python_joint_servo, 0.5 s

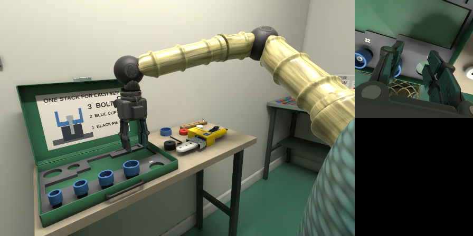R joints 130 41 60 112 -63 -78 76, 662 -142 896, 1 1 -100, -26 -97 -1, 46. Torso joints 406. Base. Camera 202 214 1142, 59 -76 -28, -79 -61 -2
arm.servo_j([2.274, 0.717, 1.044, 1.958, -1.103, -1.357, 1.318])
arm.gripper.move(0.046)
torso.move(0.406)
base.move(0.000, 0.000, 0.000)

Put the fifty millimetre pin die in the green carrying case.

arm.servo_j([2.306, 0.928, 0.973, 1.951, -1.175, -1.442, 1.132])
arm.gripper.move(0.062)
torso.move(0.407)
